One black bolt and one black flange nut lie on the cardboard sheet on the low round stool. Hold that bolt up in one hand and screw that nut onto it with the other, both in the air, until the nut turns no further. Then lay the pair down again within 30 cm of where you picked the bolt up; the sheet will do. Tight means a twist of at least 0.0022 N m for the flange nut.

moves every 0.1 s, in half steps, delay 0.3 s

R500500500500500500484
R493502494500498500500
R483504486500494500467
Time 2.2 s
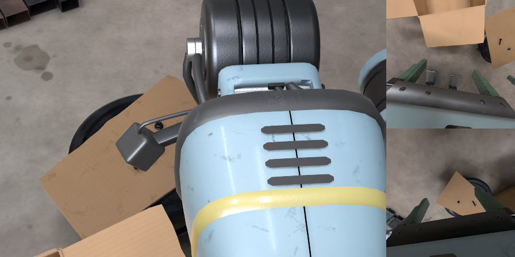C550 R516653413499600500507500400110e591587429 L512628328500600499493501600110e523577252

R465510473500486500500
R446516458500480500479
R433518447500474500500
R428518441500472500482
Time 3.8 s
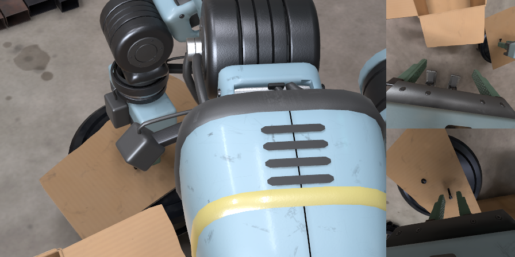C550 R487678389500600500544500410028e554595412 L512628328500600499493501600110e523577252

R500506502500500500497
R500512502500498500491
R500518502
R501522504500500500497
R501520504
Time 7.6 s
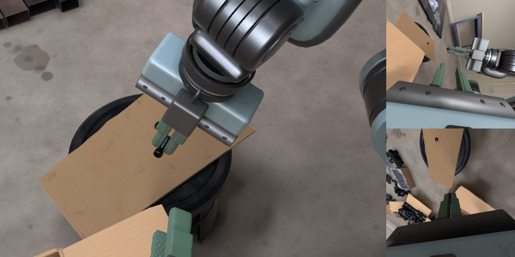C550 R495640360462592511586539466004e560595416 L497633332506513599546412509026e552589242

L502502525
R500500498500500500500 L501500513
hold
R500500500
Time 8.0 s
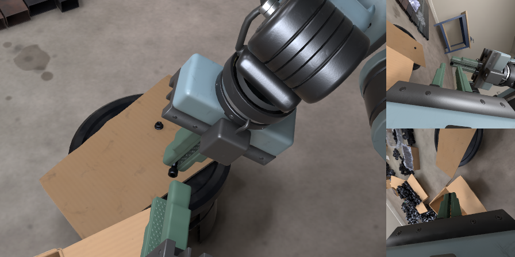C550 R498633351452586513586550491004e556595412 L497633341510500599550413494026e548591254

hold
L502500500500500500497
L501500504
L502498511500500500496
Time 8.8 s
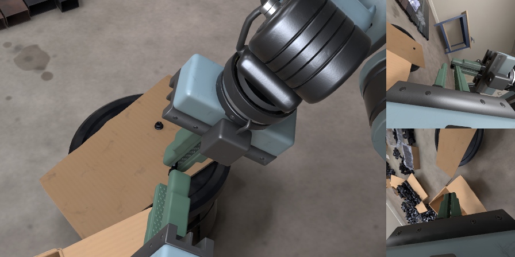C550 R498633351452586513586550491004e556595412 L498632344510500599550413495019e548591255

hold
L500500500500500500481
hold
hold
hold
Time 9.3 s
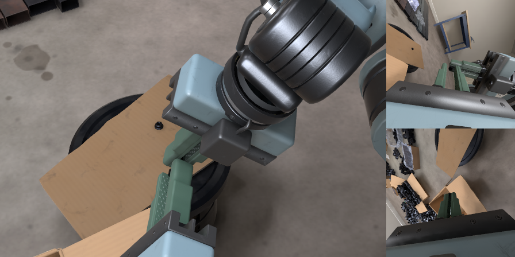C550 R498633351452586513586550491004e556595412 L498632346510500599550413495019e548592256

hold
hold
R500500500500500500524
hold
hold
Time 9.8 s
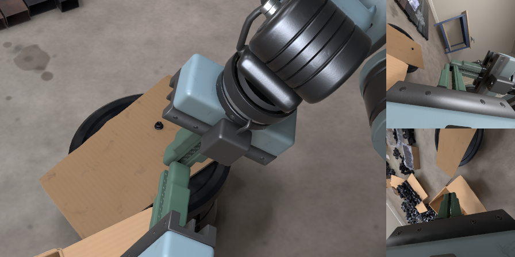C550 R498633351451586513586550491004e556595412 L498632346510500599550413495008e548592256

hold
R499500504
R502500519
R503504538500498498500
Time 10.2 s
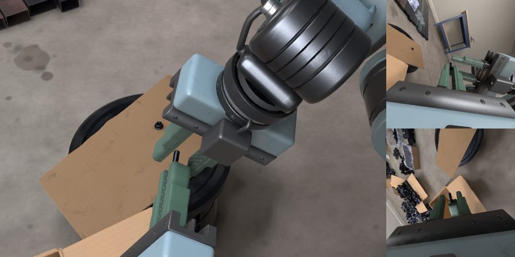C550 R498633351451586513586550491028e556595412 L498632346510500599550413495008e548592256

R502510566501496496500
R499520588500492490500
R491536595503484480500
R484548593503476472500
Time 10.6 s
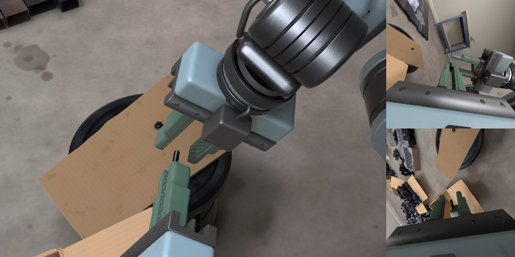C550 R499633357452587513587549492028e557595416 L498632346510500599550413495008e548592256

R480554592502472467500
R480554590502472467500 L500500500
R480554590499472469500
R481554588497470468500
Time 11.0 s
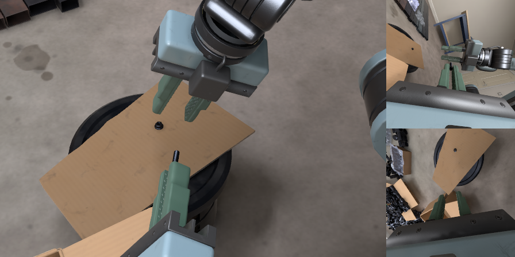C550 R496642377465593509594534505028e557588434 L498632346510500599550413495008e548592256

R481554586497470470500
R486560577496474472500
R491570555497482479500
R494578534497488487500
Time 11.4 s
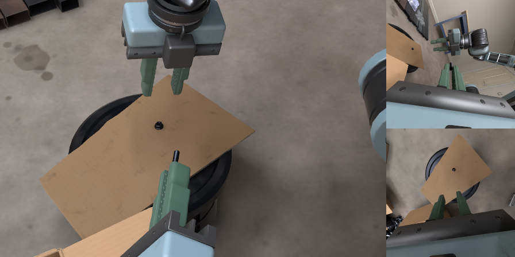C550 R493652394484599504596514524028e551578447 L498632346510500599550413495008e548592256

R499580514
R501574502
R500552498
R498530500
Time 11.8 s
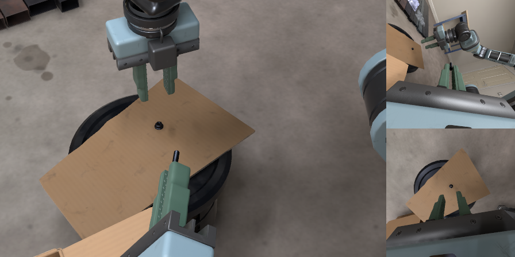C550 R490670408500600500593500538028e545577446 L498632346510500599550413495008e548592256

R500514500
hold
hold
hold
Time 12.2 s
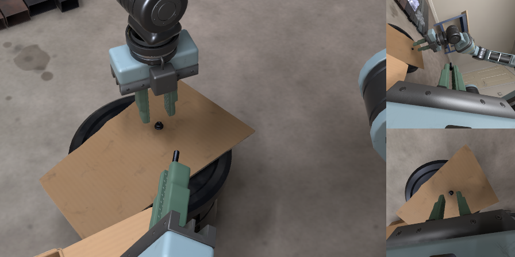C550 R490680408500600500593500538028e544581440 L498632346510500599550413495008e548592256

R500504500500500500497
R500508498500500500493
R500514498
R500518498
R500518498
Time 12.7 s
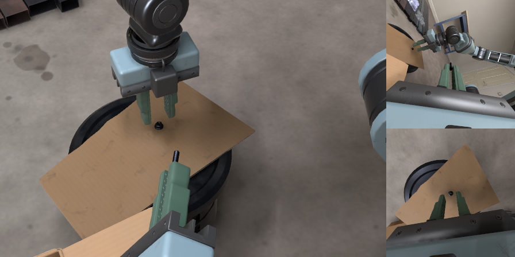C550 R490680408500600500593500538026e544581439 L498632346510500599550413495008e548592256

R500514498
R500508500
R500504500500498500497
hold
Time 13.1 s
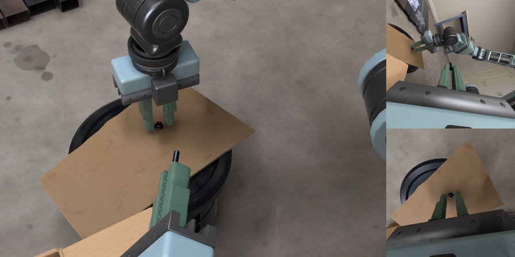C550 R490684408500600500593500538021e543583437 L498632346510500599550413495008e548592256

hold
R500500500500502500482
hold
hold
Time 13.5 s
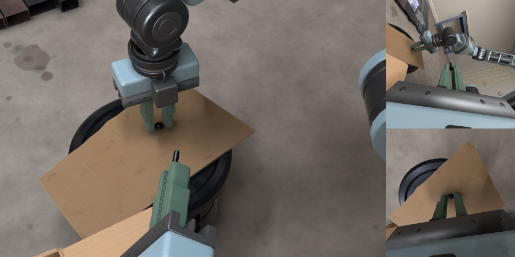C550 R490685408500600500592500539018e543583436 L498632346510500599550413495008e548592256

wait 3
R500486500
R500468500
R500440502
R500418500498500500500
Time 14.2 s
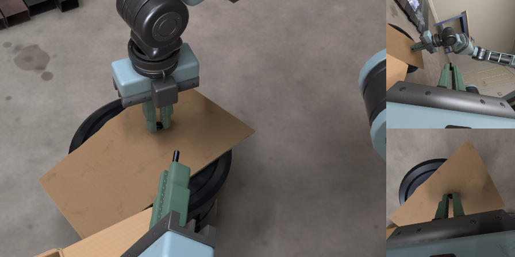C550 R490685408500600500593500538011e543583436 L498632346510500599550413495008e548592256

R502406492492498500500
R505406481479498501500
R511422455453494505500
R515440430430490508500
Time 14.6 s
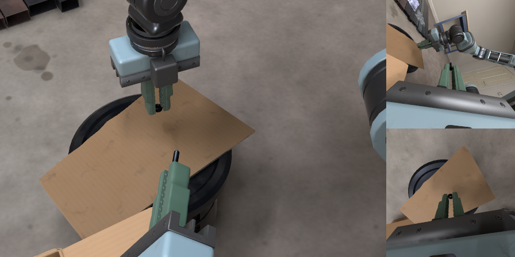C550 R490673408500600500593501538011e545579444 L498632346510500599550413495008e548592256

R518450418419490511500e548488524
R518454418417492513500e566522491
R517456420416492515500e578552457
R516454424418494517500e566560438
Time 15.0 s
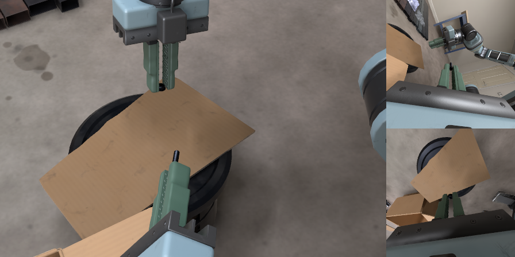C550 R492655398497595468590516540011e551571455 L498632346510500599550413495008e548592256

R518450426417496519500
R518448426415498519500
R515450428424498517500
R511456429439498514500
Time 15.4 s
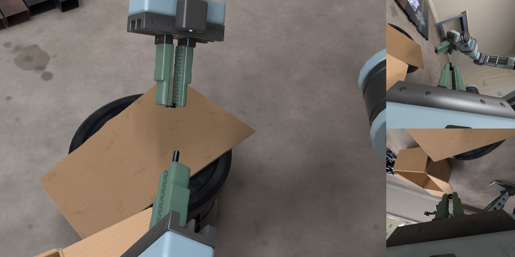C550 R496645381492559420585546526011e565579448 L498632346510500599550413495008e548591256

R505468437463498509500
R501482447485500504500
R499492463
R497496477
